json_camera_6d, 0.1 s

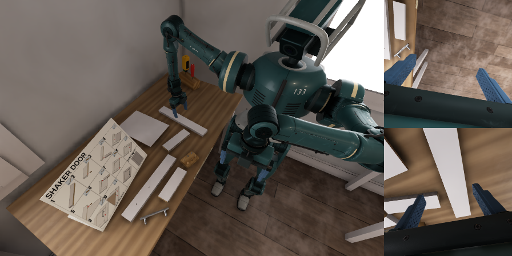R -71 -104 1171, 14 75 64, 62 -57 54, 85. L 152 123 562, -2 66 75, 88 38 -30, 110. Base. Camera 1719, 2 -66 -75
{"right": {"position": [-0.071, -0.104, 1.171], "rotation": [-0.774, -0.325, 0.544, 0.619, -0.573, 0.537], "gripper": 0.085}, "left": {"position": [0.152, 0.123, 0.562], "rotation": [0.483, -0.654, 0.582, 0.875, 0.377, -0.303], "gripper": 0.110}, "base": [0.000, 0.000, 0.000]}

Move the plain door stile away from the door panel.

{"right": {"position": [-0.070, -0.113, 1.177], "rotation": [-0.802, -0.306, 0.513, 0.581, -0.599, 0.551], "gripper": 0.085}, "left": {"position": [0.151, 0.123, 0.562], "rotation": [0.483, -0.654, 0.582, 0.875, 0.377, -0.303], "gripper": 0.110}, "base": [0.000, 0.000, 0.000]}
